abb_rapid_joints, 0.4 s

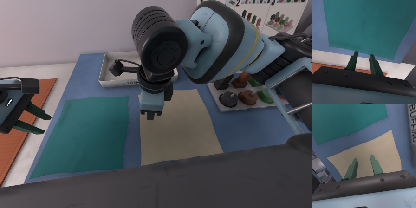R joints 119 19 -74 119 92 -100 21, 381 -18 67, 2 9 -100, 98 -19 0, 37. L joints 123 71 -78 132 99 -99 -31, 380 301 64, 0 0 -100, -100 6 0, 34. Torso joints 326. Base. Camera 209 -10 363, 54 -7 -84, -14 -99 0
T_ROB_R: MoveAbsJ [118.6,19.0,-74.1,119.4,92.0,-99.8,20.7], vmax, fine, tool0;
T_ROB_R: g_MoveTo 37.2;
T_ROB_L: MoveAbsJ [123.4,70.6,-77.8,132.4,99.3,-99.5,-30.9], vmax, fine, tool0;
T_ROB_L: g_MoveTo 33.8;
Set_torso [326.2];
Set_base [0.0,0.0,0.0];

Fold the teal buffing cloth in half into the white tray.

T_ROB_R: MoveAbsJ [123.8,1.7,-80.3,104.5,93.4,-98.3,17.4], vmax, fine, tool0;
T_ROB_R: g_MoveTo 34.2;
T_ROB_L: MoveAbsJ [123.4,70.5,-77.8,132.5,99.3,-99.4,-30.8], vmax, fine, tool0;
Set_base [0.1,0.0,0.0];
